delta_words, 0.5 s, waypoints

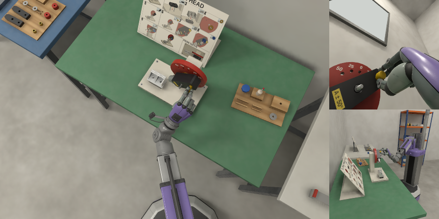R 87 950 347, 50 -2 87, 21 -97 -14, 12, tips 14 32 122, 24 61 122, 6 58 122, -8 29 64, -17 31 56. Base. Camera 1201, -1 96 27, 100 1 0

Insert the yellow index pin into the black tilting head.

R right 2 down 2 away 2 tipaway 0 open 3t500499500i500502500m500501500r500500500l500500501 B500500500
